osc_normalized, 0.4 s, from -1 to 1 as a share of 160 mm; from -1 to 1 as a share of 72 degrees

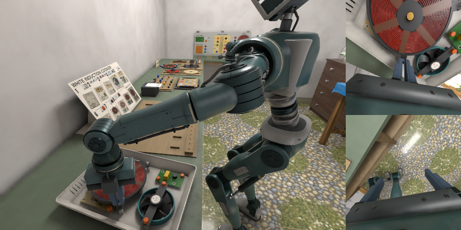R 377 -282 922, 0 0 -100, 0 -100 0, 110. L 150 736 853, 0 0 -100, -59 -81 0, 7. Base. Camera -173 859 1275, 61 -64 -47, -73 -68 -1

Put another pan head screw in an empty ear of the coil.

[0.000, 0.000, 0.000, 0.000, 0.000, 0.000, -1.00, -0.001, -0.001, -0.056, 0.000, 0.000, 0.000, 1.00, 0.000, 0.000, 0.000]
